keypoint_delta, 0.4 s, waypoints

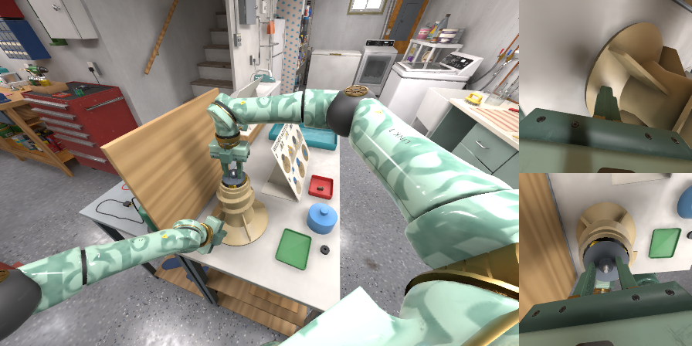R -88 381 437, 0 100 1, 98 0 -21, 36. L -138 604 349, 29 81 51, 40 -59 70, 0. Base. Head -26 41. Camera 1454, 0 65 76, 100 0 0

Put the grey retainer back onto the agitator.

R501497500494499501505499499 L500502500502497503498503496 B500500500
